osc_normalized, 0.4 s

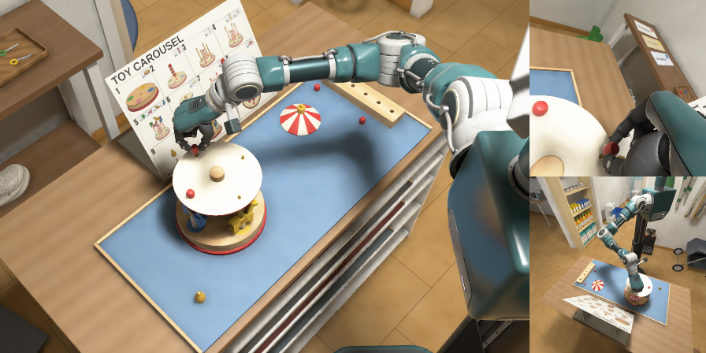R 527 -384 218, 3 0 -100, 100 2 3, 5, tips 15 32 124, 16 61 126, 6 44 68, -10 41 60, -22 40 55. Base. Camera 392 365 1193, -1 -56 -83, -100 2 1

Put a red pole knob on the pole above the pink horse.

[0.004, -0.017, -0.027, -0.002, -0.008, -0.011, 1.00, 0.000, 0.000, 0.000, 0.000, 0.000, 0.000, 0.001, 0.001, -0.010, 0.000, 0.000, 0.000, 0.000, 0.000, 0.000, 0.000, 0.000, 0.000]
